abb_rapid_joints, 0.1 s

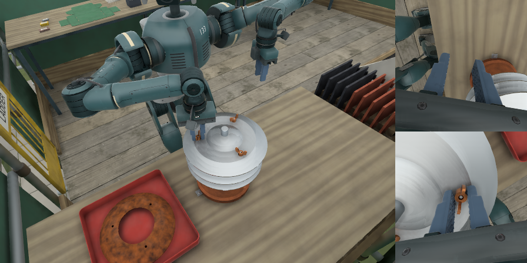R joints 104 44 -92 107 -78 95 -91, 433 -174 274, 1 0 -100, -43 -90 0, 18. L joints 123 50 -101 123 -65 90 144, 345 170 317, 1 -2 -100, 95 -30 1, 32. Torso joints 383. Base. Camera 871 -412 829, -60 33 -73, 54 84 -7
T_ROB_R: MoveAbsJ [103.8,44.3,-91.8,107.1,-78.5,94.5,-91.3], vmax, fine, tool0;
T_ROB_R: g_MoveTo 18.2;
T_ROB_L: MoveAbsJ [123.0,49.7,-101.0,123.3,-64.6,89.8,144.2], vmax, fine, tool0;
T_ROB_L: g_MoveTo 32.1;
Set_torso [382.7];
Set_base [0.0,0.0,0.0];

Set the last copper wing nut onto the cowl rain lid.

T_ROB_R: MoveAbsJ [104.0,44.3,-91.7,107.0,-78.4,94.6,-91.3], vmax, fine, tool0;
T_ROB_R: g_MoveTo 35.9;
